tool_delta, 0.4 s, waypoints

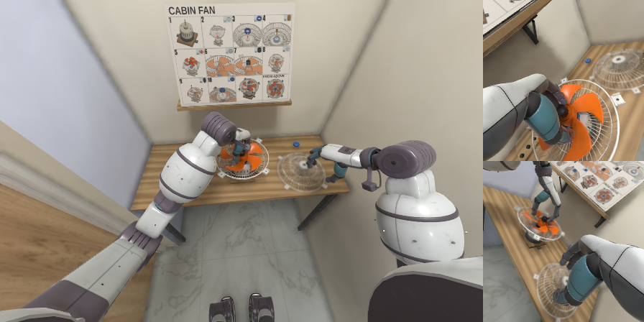R 305 505 357, -1 99 13, -57 -12 81, 60, tips 21 18 153, 34 98 154, 9 99 155. L -2 548 481, -1 100 0, -42 -1 -91, 59, tips 21 -18 153, 33 -97 155, 9 -100 155. Base. Head -5 51. Camera 731, 0 78 63, 100 0 0

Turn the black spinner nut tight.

R500500500500500500501t500499500i500500500m500500500 L529516500500500491497t500499500i500500500m500504500 B500500500 E500500
